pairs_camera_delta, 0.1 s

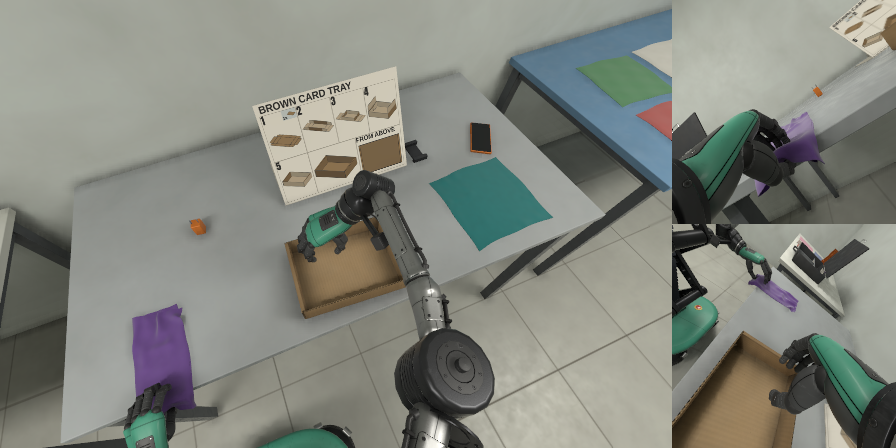R -25 68 729, 0 52 85, -96 23 -13, 44, tips 15 17 124, 21 76 125, 4 76 125, -13 76 122, -27 79 109. L -383 395 714, -21 -19 96, 28 93 25, 22, tips 16 -29 123, 21 -65 124, 4 -68 124, -12 -67 122, -28 -68 109. Base. Camera 1601, -4 -51 -86

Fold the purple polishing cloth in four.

R: position x=+0 y=+0 z=+0 grip=-1 thumb thumb_x=+0 thumb_y=+0 thumb_z=+0 index index_x=+0 index_y=-1 index_z=+0 middle middle_x=+0 middle_y=+0 middle_z=+0 ring ring_x=+0 ring_y=+0 ring_z=+0 little little_x=+0 little_y=+1 little_z=+0 | L: position x=+0 y=-1 z=-4 rotation rx=+0.2 ry=-0.1 rz=+0.0 grip=-1 thumb thumb_x=+0 thumb_y=-1 thumb_z=+1 index index_x=+0 index_y=+0 index_z=+1 middle middle_x=+0 middle_y=+1 middle_z=+1 ring ring_x=+0 ring_y=+2 ring_z=+0 little little_x=+0 little_y=+2 little_z=+0 | base forward=+0 left=+0 turn_left=+0.0
